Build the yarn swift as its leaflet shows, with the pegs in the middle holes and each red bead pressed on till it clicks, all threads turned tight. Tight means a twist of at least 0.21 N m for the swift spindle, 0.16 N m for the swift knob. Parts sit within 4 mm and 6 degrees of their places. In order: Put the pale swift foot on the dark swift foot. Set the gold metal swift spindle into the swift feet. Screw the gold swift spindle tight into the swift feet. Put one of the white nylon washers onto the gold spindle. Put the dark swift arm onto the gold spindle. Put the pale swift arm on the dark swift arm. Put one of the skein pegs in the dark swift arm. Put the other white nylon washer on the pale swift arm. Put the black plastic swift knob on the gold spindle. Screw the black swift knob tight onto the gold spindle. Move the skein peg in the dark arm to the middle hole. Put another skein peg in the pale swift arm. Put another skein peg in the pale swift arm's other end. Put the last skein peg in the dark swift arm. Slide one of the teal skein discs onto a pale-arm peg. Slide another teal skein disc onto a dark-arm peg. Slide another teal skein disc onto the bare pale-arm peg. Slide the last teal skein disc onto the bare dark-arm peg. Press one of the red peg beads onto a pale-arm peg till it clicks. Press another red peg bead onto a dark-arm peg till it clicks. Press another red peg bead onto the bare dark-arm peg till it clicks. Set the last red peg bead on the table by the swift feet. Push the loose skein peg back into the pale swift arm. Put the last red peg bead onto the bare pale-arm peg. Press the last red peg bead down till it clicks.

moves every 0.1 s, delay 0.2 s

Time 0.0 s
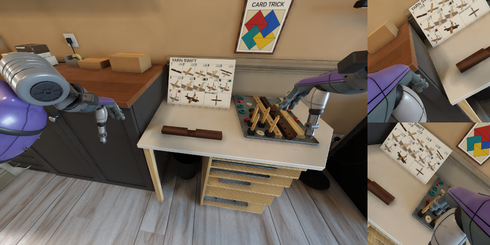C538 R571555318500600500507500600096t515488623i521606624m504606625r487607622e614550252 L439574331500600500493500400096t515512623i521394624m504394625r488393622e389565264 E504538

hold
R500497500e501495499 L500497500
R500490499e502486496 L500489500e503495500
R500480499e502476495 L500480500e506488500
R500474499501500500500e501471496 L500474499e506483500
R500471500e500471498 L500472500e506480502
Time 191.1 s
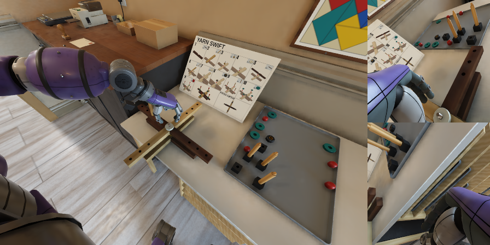C552 R516625238420515558551566555005t515537624i521556625m504556625r487557621e561564136 L470600329500600500408500462043t515482624i524424626m507424626r490460566e385536284 E522552

hold
hold
hold
hold
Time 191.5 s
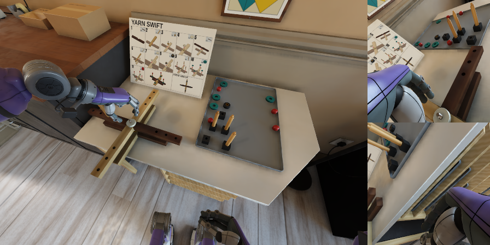C556 R513624242408515535536566566005t515537624i521556625m504556625r487557621e583563156 L445599319500600500421500439043t515482624i524424626m507424626r490460566e375534253 E508556

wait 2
L506500502t500501501i500499500
L514499505500499500500
L527499510e510501526
L538498514500498500500e515499536
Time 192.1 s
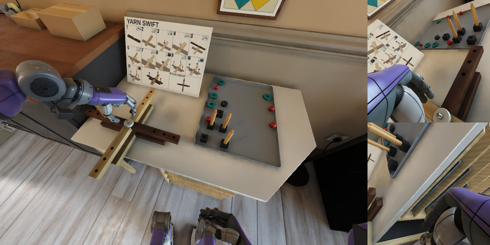C556 R513624243407515534535566567005t515537624i521556625m504556625r487557621e584563157 L445599318500600500421500438043t515482624i524424626m507424626r490460566e375534253 E507556

L545498517500498500500e521503542
L548499517500498500500e525505543
L550500517500497500500e529505543
L550500518501497500500e532505541
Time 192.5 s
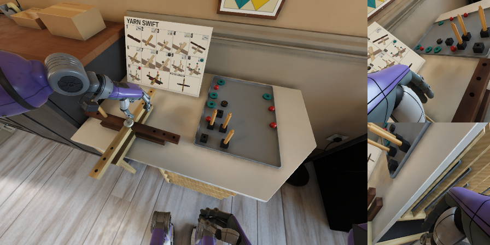C556 R513624243407515534535566567005t515537624i521556625m504556625r487557621e584563157 L459598324500600500423499436044t515483625i524424626m507424626r490460566e381535266 E507556

L551501519501498500500e537506540
L550503518501498500500e539507536
L550504518501497499500e541507533
L550505518
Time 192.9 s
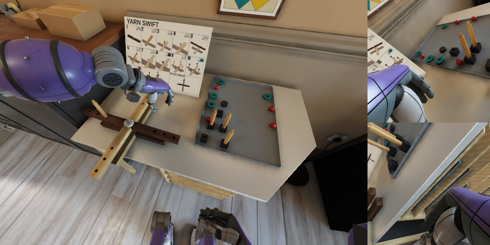C556 R513624243407515534535566567005t515537624i521556625m504556625r487557621e584563157 L479599331499600499425499434044t515483625i524424626m507424626r490460566e395537284 E507556

L551506518500498500500
L551506518500497500500
L550508518
L549508518501498500500e550506516
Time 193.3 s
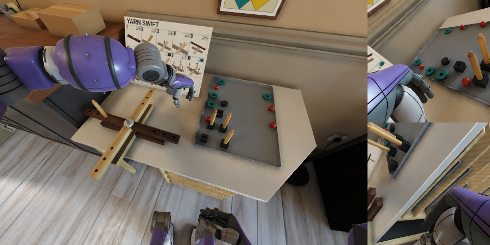C556 R513624243407515534535566567005t515537624i521556625m504556625r487557621e584563157 L500600339500600499427499431044t515483625i524424626m507424626r490460566e413540297 E507556

L550509518501498500500e553506513
L549510518501497500500e553507508
L550512518501497499500e555509504
L548513518501498499500
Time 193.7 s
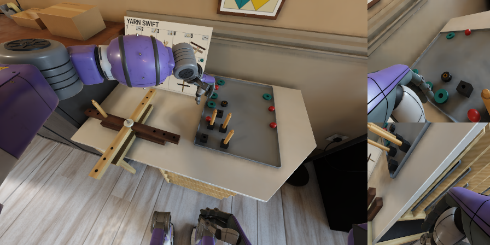C556 R513624243407515534535566567005t515537624i521556625m504556625r487557621e584563157 L521604346499600499430499429044t515483625i524424626m507424626r490460566e434543304 E507556

L543514516501498500500
L537514513501498500500
L525513509
L513510506
